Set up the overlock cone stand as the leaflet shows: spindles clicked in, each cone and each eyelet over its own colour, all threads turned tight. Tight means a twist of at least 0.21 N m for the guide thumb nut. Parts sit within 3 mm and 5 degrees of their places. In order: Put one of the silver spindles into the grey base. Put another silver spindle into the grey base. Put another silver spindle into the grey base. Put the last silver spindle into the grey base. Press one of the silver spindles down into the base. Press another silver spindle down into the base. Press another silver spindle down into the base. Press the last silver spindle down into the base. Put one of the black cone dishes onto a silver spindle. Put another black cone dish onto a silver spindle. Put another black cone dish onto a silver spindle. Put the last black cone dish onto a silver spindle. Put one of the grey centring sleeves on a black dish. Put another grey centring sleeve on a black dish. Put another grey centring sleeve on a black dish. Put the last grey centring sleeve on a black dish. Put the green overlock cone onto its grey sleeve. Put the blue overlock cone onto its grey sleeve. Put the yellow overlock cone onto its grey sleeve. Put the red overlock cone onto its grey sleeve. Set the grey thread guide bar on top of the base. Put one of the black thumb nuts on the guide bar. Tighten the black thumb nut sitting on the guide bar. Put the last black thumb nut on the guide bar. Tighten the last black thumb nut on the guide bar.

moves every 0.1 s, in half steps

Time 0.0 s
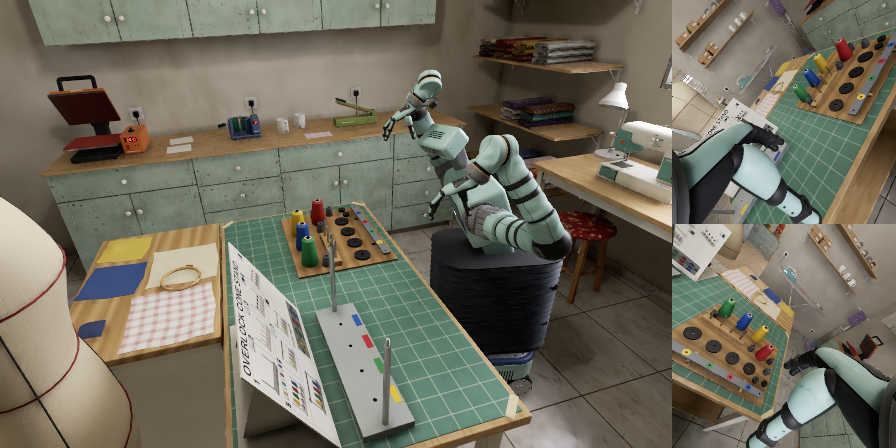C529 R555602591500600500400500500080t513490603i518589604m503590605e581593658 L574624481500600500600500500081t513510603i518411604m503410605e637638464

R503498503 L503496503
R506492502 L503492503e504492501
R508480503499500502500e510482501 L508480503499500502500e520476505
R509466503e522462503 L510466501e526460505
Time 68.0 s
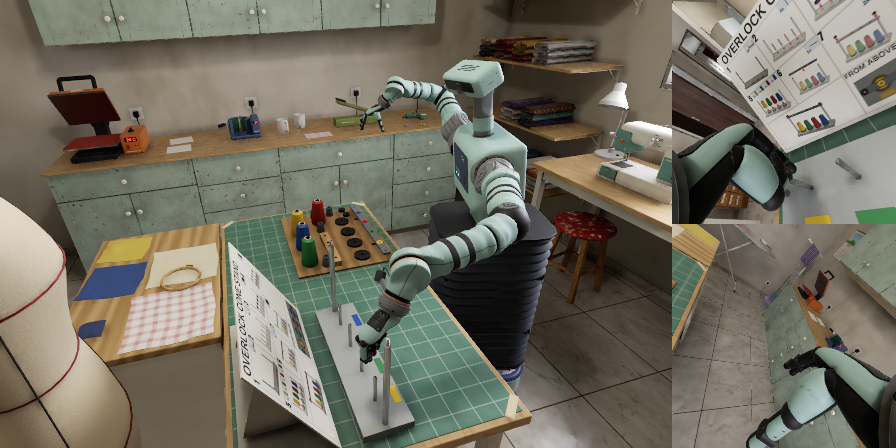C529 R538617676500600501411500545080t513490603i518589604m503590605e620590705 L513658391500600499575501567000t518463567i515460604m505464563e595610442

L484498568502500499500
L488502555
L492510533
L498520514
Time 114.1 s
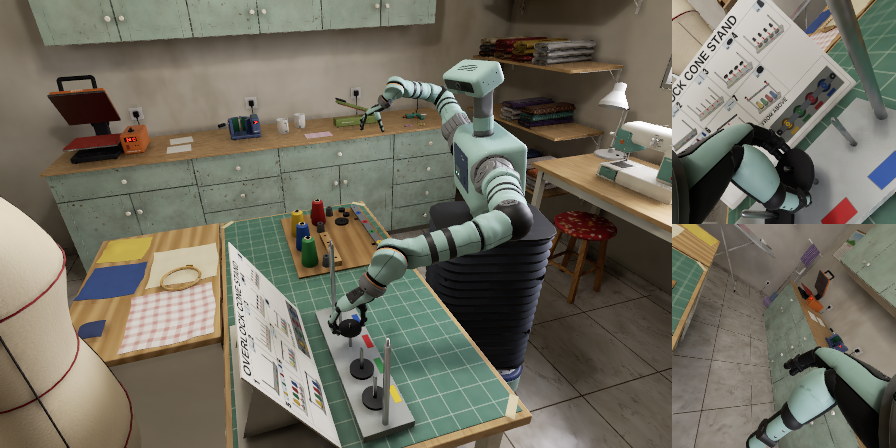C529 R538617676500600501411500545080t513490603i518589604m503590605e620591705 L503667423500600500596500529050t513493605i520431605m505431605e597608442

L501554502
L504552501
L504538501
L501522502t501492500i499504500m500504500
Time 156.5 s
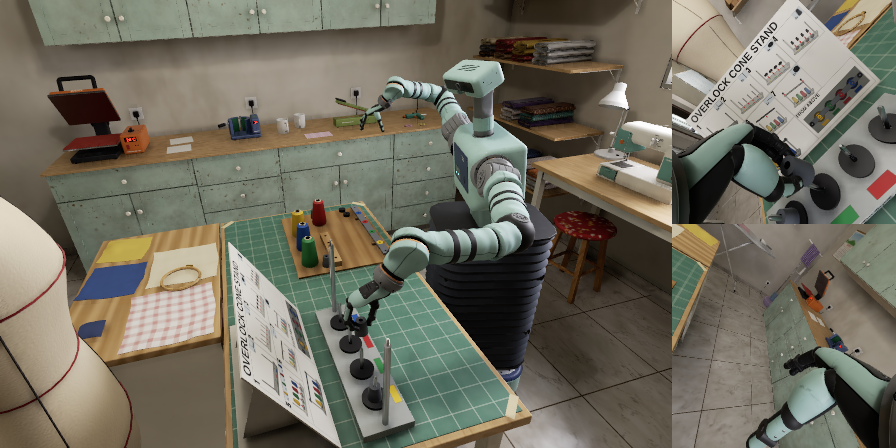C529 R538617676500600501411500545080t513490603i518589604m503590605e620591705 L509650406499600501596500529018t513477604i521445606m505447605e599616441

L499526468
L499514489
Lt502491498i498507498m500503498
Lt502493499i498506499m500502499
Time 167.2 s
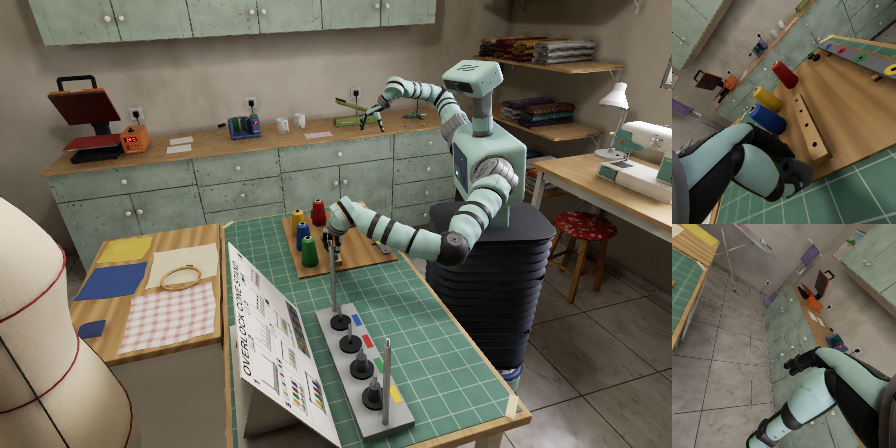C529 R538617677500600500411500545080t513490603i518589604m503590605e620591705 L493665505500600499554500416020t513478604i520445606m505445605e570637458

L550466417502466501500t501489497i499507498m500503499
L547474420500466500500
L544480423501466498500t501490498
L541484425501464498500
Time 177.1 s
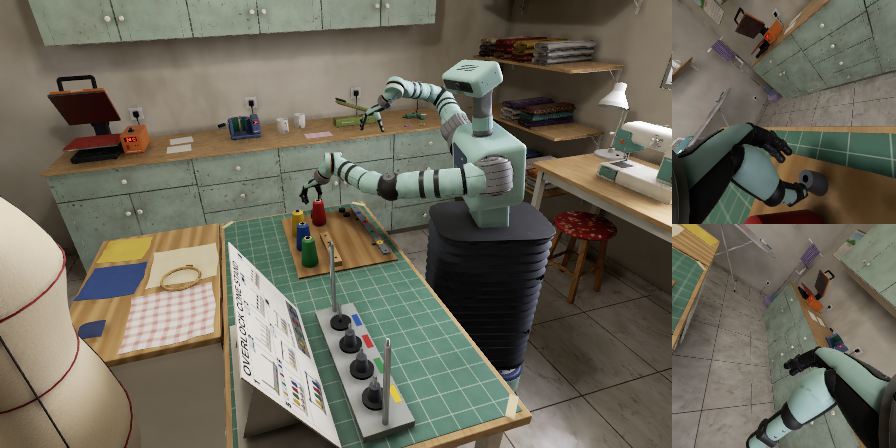C529 R538617677500600500411500545080t513490603i518589604m503590605e620591705 L472668601500600500594500465038t513486605i520435606m506436605e542626536

hold
hold
hold
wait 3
L502496494
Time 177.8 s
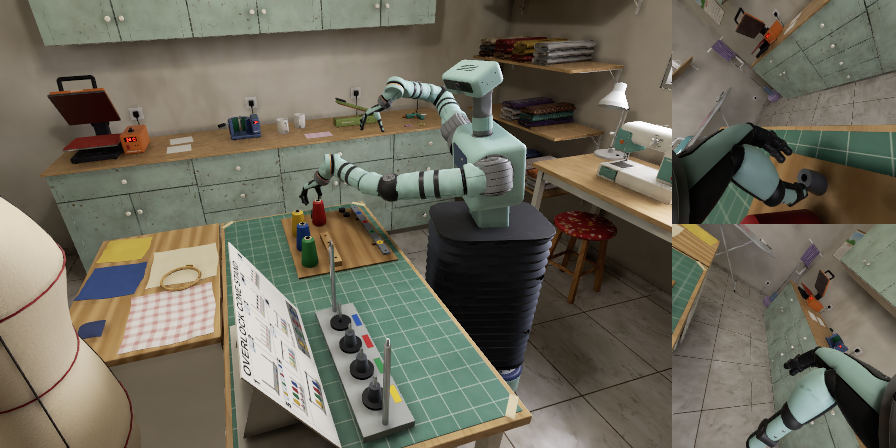C529 R538617677500600500411500545080t513490603i518589604m503590605e620591705 L472669601500600500594500465038t513486605i520435606m506436605e542626536

hold
hold
hold
L506510495
L508524494
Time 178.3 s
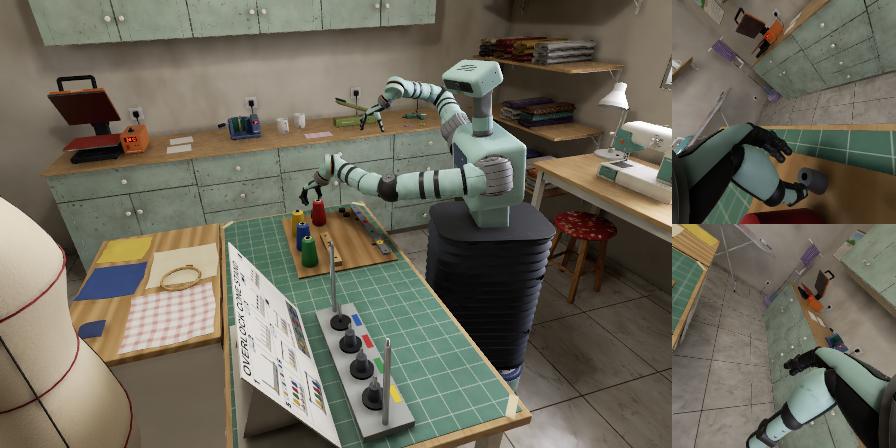C529 R538617677500600500411500545080t513490603i518589604m503590605e620591705 L472669601500600500594500465038t513486605i520435606m506436605e542627535

L506530493
L504532495
L503524497
L505514497
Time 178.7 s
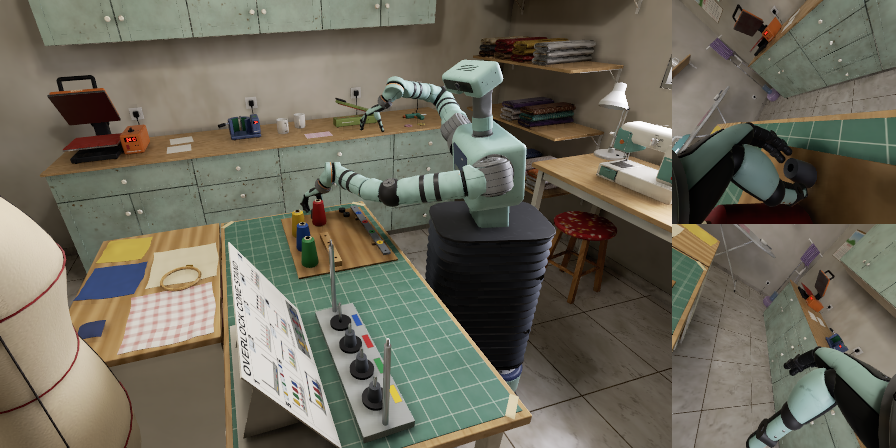C529 R538617677500600500411500545080t513490603i518589604m503590605e620591705 L472677600500600500594500465038t513486605i520435606m506436605e543631535

L505506497
hold
hold
Lt500497500i500504500m500503500
Lt500491500i500510500m500508500
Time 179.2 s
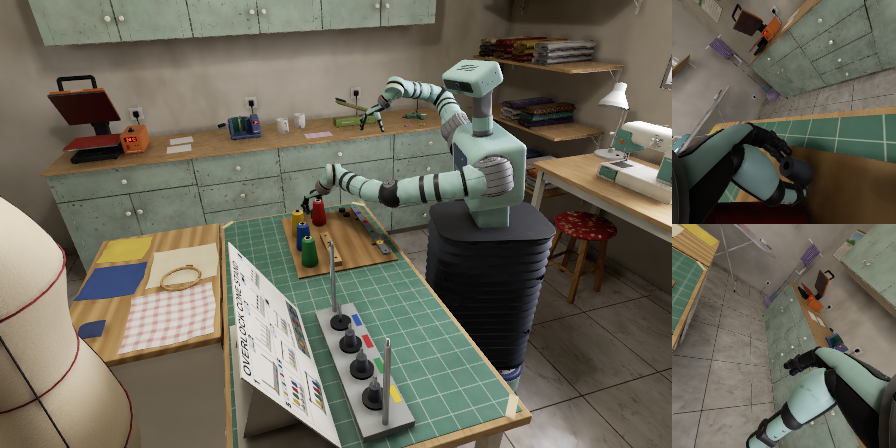C529 R538617677500600500411500545080t513490603i518589604m503590605e620591705 L472678600500600500594500465037t513485605i520436606m506436605e543631535

Lt500496500i499502500m500504500
Lt500494499i499504499m500503499
Lt500498500i500505499m500502500
Lt500496500m500504500
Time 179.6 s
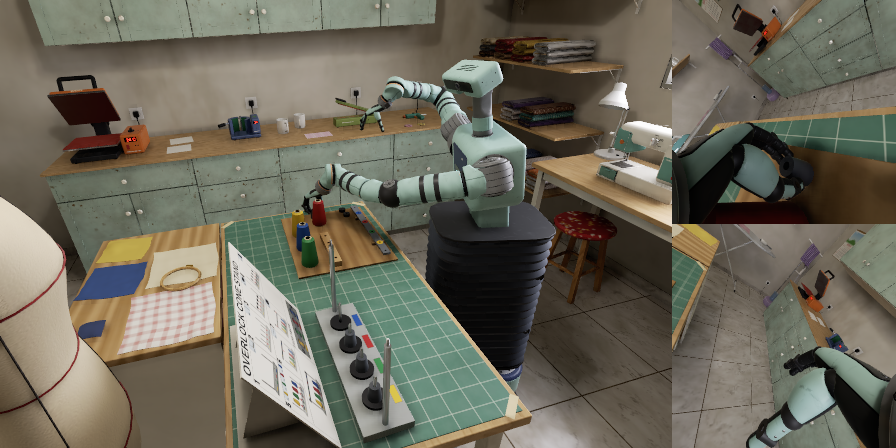C529 R538617677500600500411500545080t513490603i518589604m503590605e620591705 L472678600500600500594500465024t513479604i520443605m506442605e543631535

Lt500496500i500502500
Lt500499500m499500500
Lt501496499i499502500m500500499
Lt501492498i499505499m500502499
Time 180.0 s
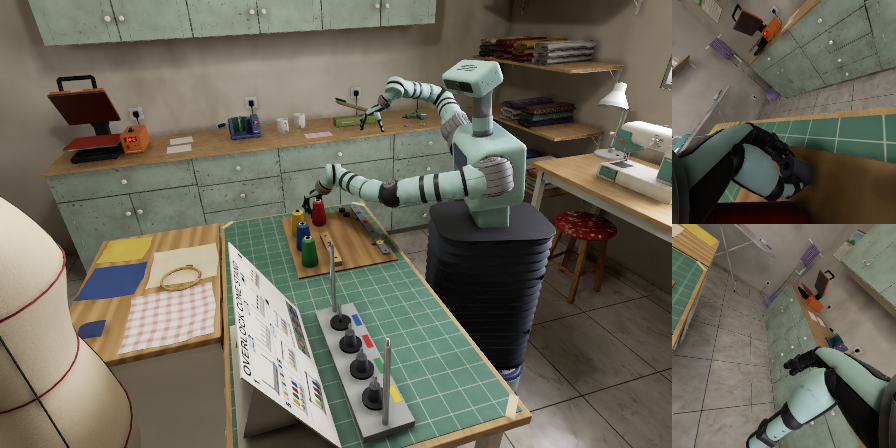C529 R538617677500600500411500545080t513490603i518589604m503590605e620591705 L472678600500600500594500465022t512478605i520443606m505444605e543631535

Lt501490497i499506498m500504499
Li499507498
Lt501490497i499508498m500504499
Lt501490498
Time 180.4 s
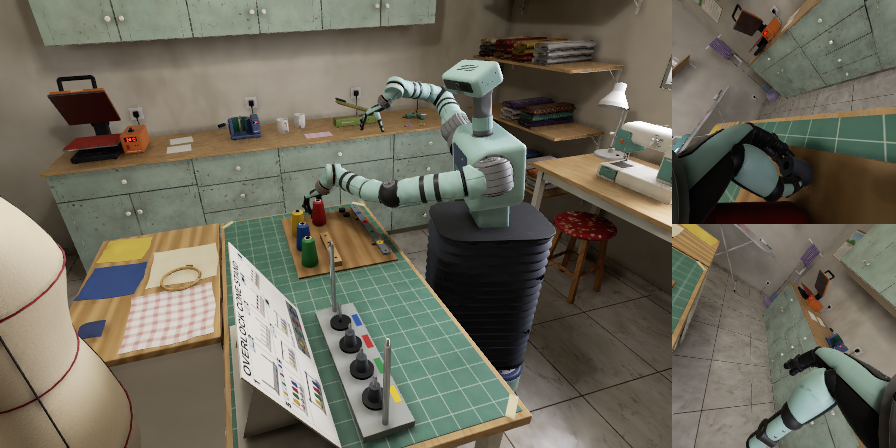C529 R538617677500600500411500545080t513490603i518589604m503590605e620591705 L472678600500600500594500465019t512476604i520444605m505445604e543631535

Lt501494499i499506499m500502500
L503492497
L503476497
L503454497t501493498
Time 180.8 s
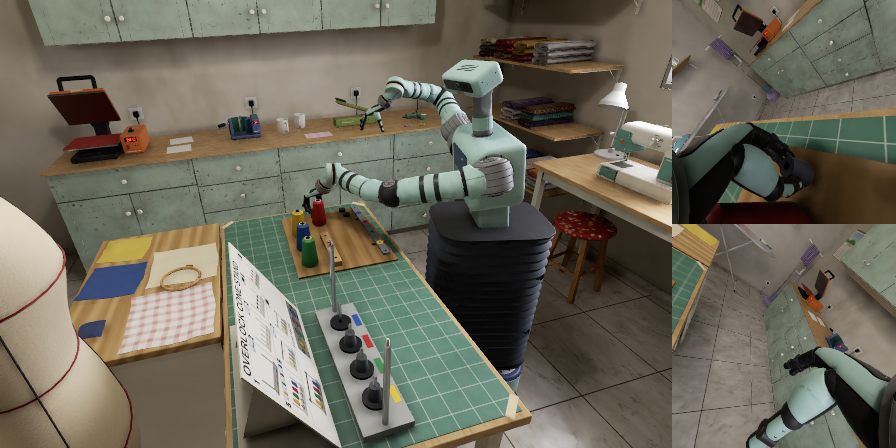C529 R538617677500600500411500545080t513490603i518589604m503590605e620591705 L472676600500600500594500465020t512477604i520444606m505446605e543631535

L504426493
L507402490500498500500
L509394484500496500500
L511392476t501491498m500502499e487448479
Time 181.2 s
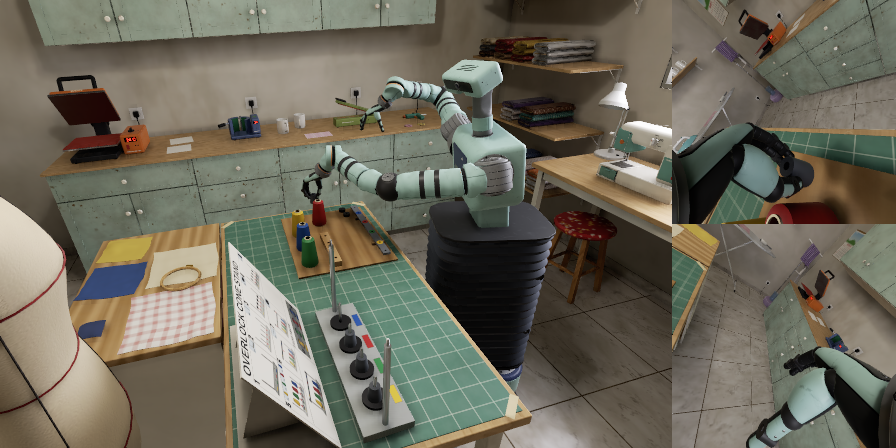C529 R538617677500600500411500545080t513490603i518589604m503590605e620591705 L473657598499600500594500466020t512477604i520445606m505446605e540623531

L514396469500496500500t502490498i499507498m500503499
L516400461500494500500t502489498
L521406450501494498500
L525412439501494498500
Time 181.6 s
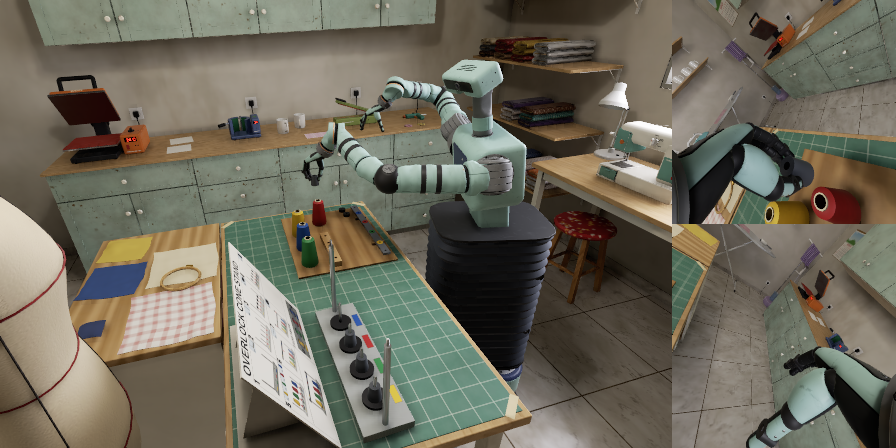C529 R538617677500600500411500545080t513490603i518589604m503590605e620591705 L477636590499600500595501470019t513477604i520445606m505446605e538613523

L529424425500492500500
L532438416500490500500
L533452410499490498500
L537464405499490498500
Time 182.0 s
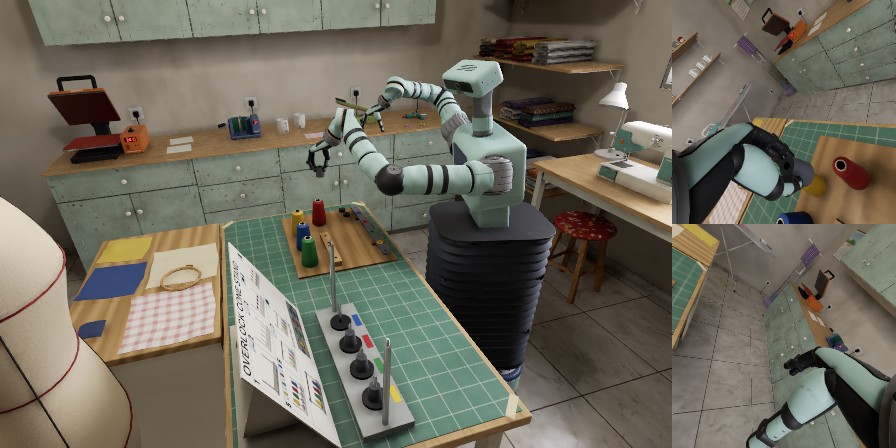C529 R538617677500600500411500545080t513490603i518589604m503590605e620591705 L483622573499600500597501476019t513477605i520444606m505446605e539608507

L538476401501490498500
L539488399501488498500
L539498397499488498500
L539504397499488498500
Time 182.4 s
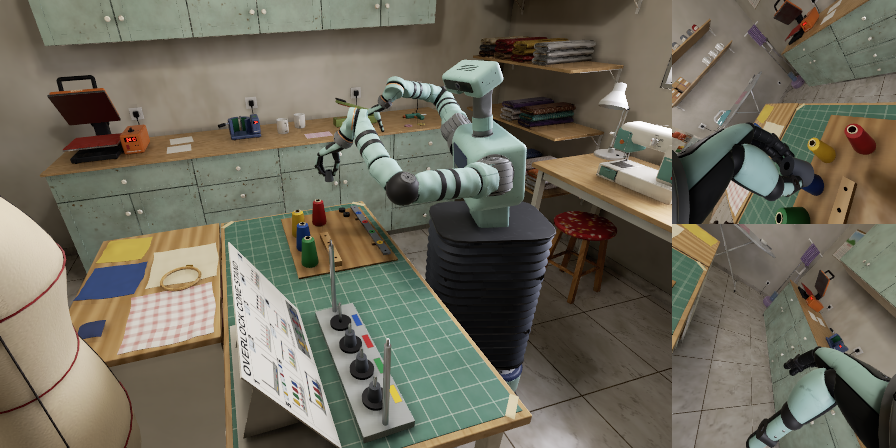C529 R538617677500600500411500545080t513490603i518589604m503590605e620591705 L491619554499600500599501483019t513477605i520444606m505446605e544607486

L539510397499488498500
L539516399501488498500
L536520400501488498500
L537522398499486498500
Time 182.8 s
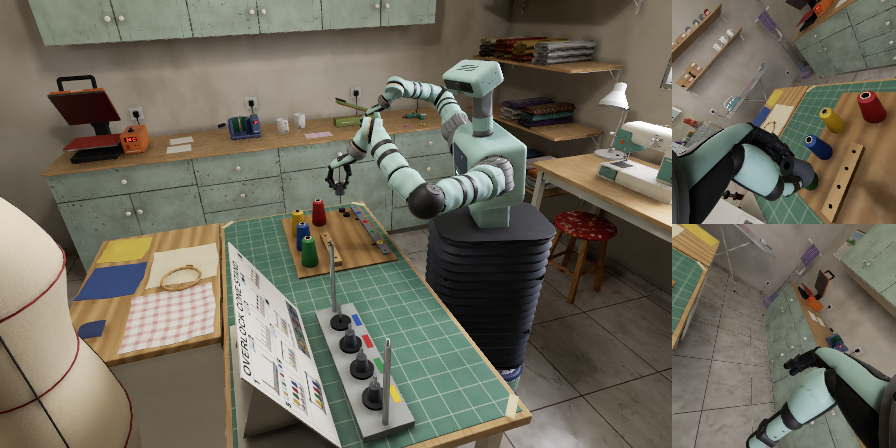C529 R538617677500600500411500545080t513490603i518589604m503590605e620591705 L501622530498600500600502493019t513477605i520444606m505446605e556607466

L537524398499486498500
L534524400501488498500e575510433
L532524399501488498500
L531524399499488498500
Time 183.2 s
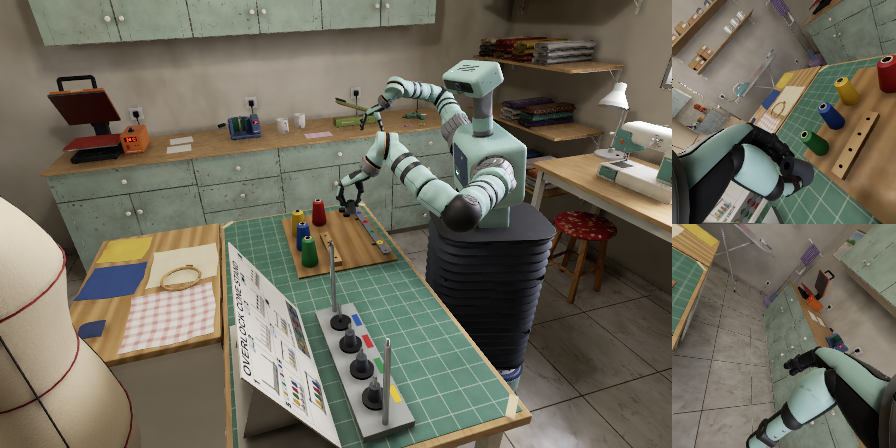C529 R538617677500600500411500545080t513490603i518589604m503590605e620591705 L509628508499600500600501503019t513477605i520444606m505446605e574608451

L530524400499488498500
L528524400500486500500
L524524399500488500500
L520524399500488500500
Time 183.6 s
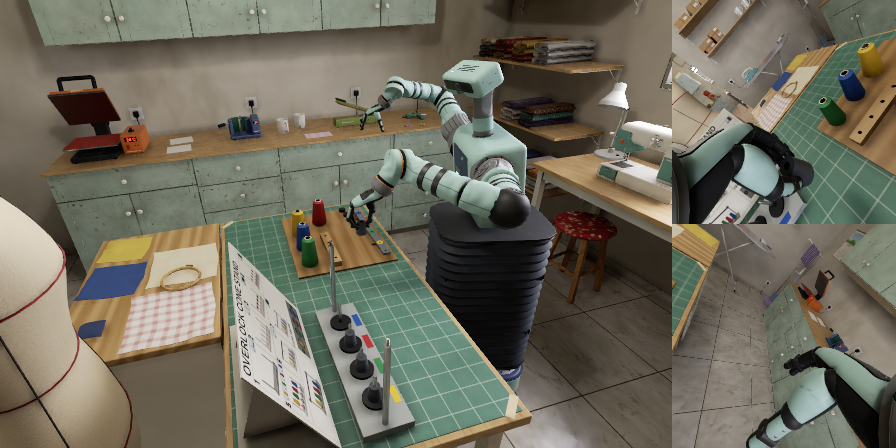C529 R538617676500600500411500545080t513490603i518589604m503590605e620591705 L515634486500600500599500512019t513477605i520444606m505446605e597599443

L514524400498488499500
L507524400498490499500
L494522402500490500500
L479522404500490500500
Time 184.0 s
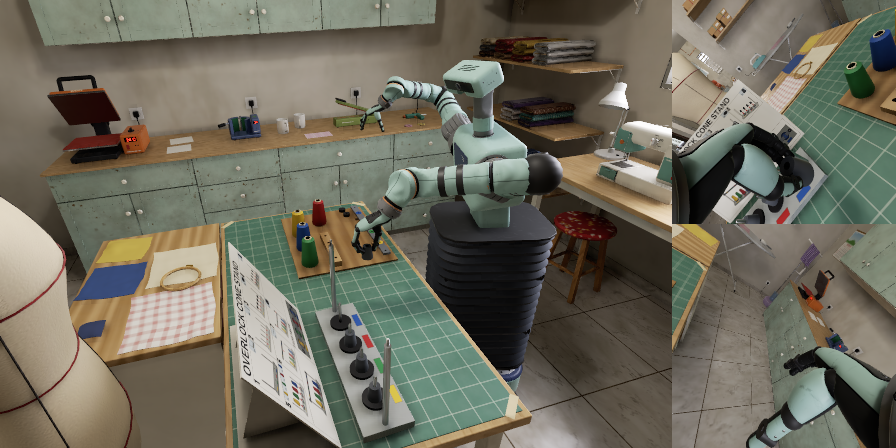C529 R538617677500600500411500545080t513490603i518589604m503590605e620591705 L516640464500600500598500520019t513477605i520444606m505446605e609583447

L456524416499490502500
L438526429499490502500t501490497m500503498
L431532439500492500500
L433538451500492500500
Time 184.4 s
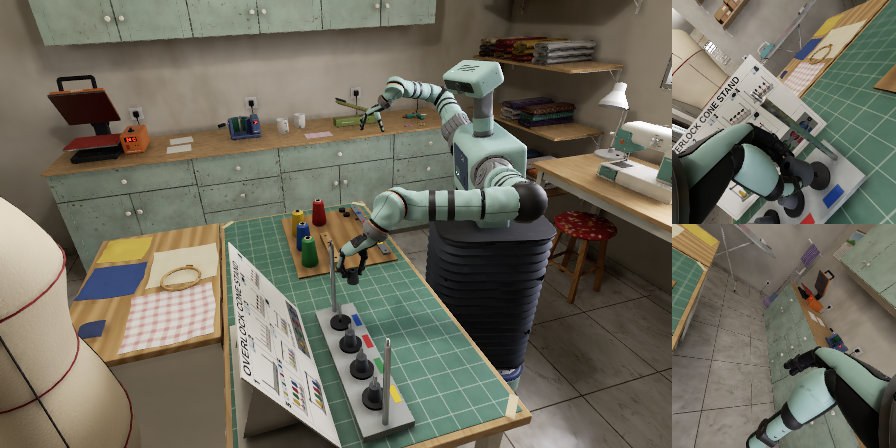C529 R538617676500600500411500545080t513490603i518589604m503590605e620591705 L506645448500600500597500526019t512477604i520444606m505446604e601600442

L453540469
L474534488
L490516499
L499502502499498502500t501494499i500505499m500501500
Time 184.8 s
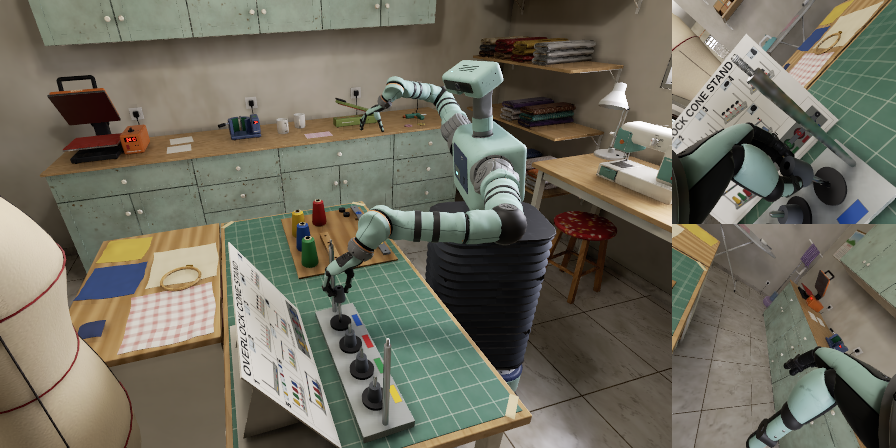C529 R537617676500600501411500545080t513490603i518589604m503590605e620591705 L497654441500600500596500528019t512477604i520445606m505446604e594611442

hold
hold
hold
hold
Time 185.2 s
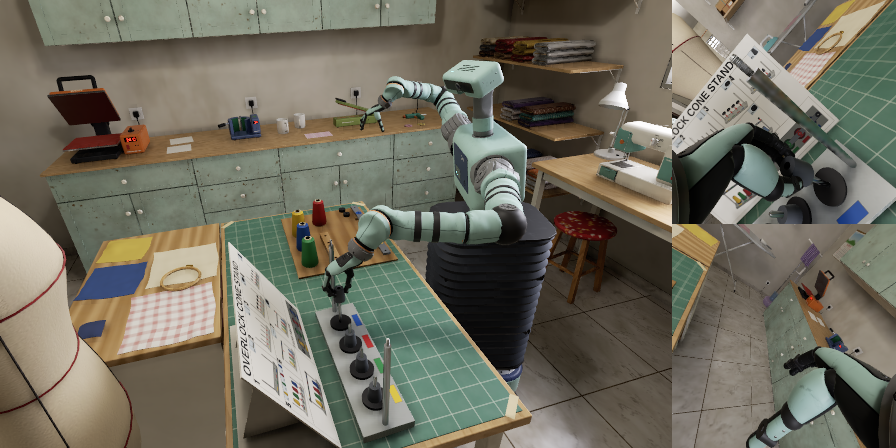C529 R538617676500600501411500545080t513490603i518589604m503590605e620591705 L497654441500600500596500529020t512477605i521445606m505445604e594611442

hold
hold
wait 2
L503496505
hold
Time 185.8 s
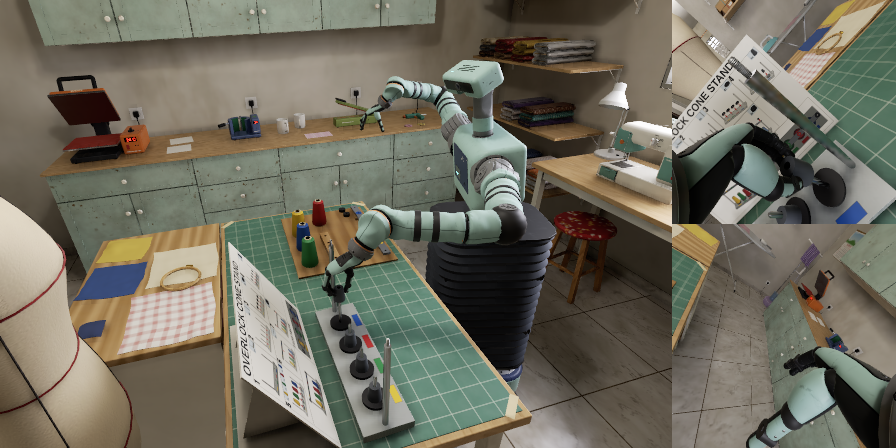C529 R538617676500600501411500545080t513490603i518589604m503590605e620591705 L497654442500600500596500529020t512477605i521444606m505445604e594611442

hold
hold
L502504499
L503514497
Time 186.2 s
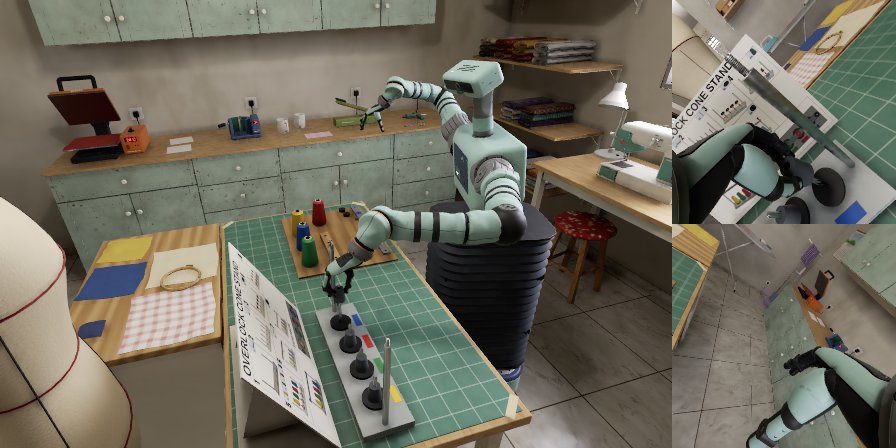C529 R538617677500600500411500545080t513490603i518589604m503590605e620591705 L497655442500600500596500529020t512477605i521444606m505445604e594611442

L502520499498502499500
L502524501
L502534501500500500500
L502544501
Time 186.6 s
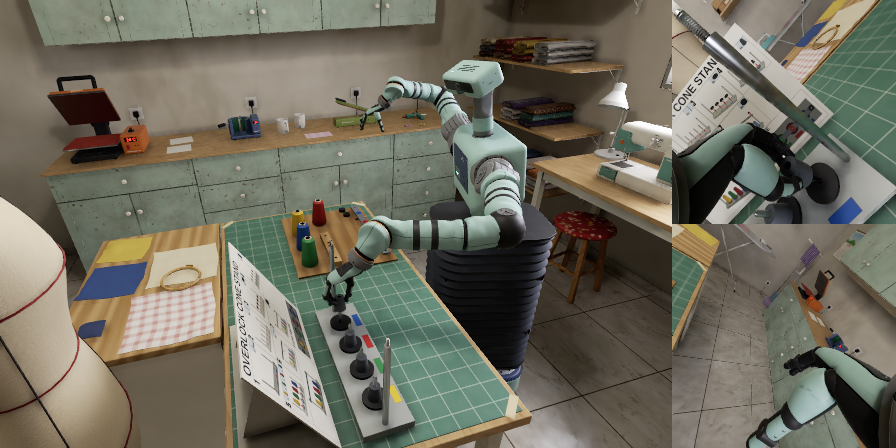C529 R538617676500600500411500545080t513490603i518589604m503590605e620591705 L497662441500600499596500529020t512477605i521445606m505445604e594614442

L502546501
L502546501t503492498i499506498m500503499
L502532501t503491498
L503518503t502494499i499504499m500502500
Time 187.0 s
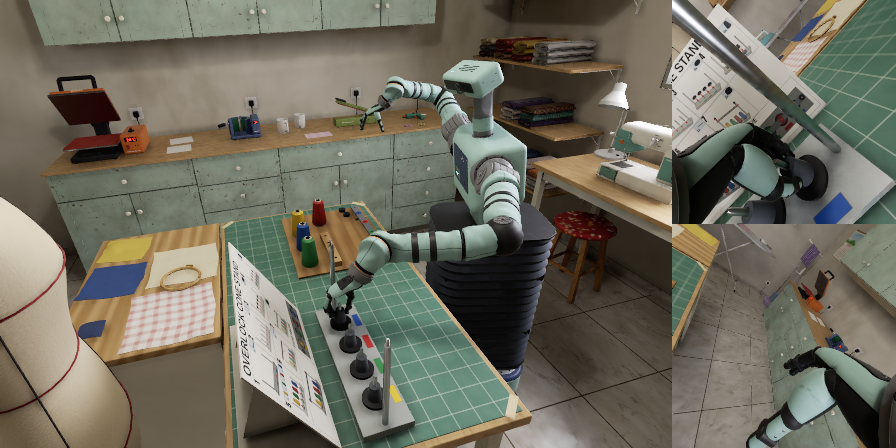C529 R538617676500600501411500545080t513490603i518589604m503590605e620591705 L497671441500600500596500529019t512477605i521445605m505446604e593618442

L503506503t500498500i500501500m500501500
L501500502t500501500i500499500m500499500
Lt500501500i500499500m500498500
Lt500502500i500498500m500497500
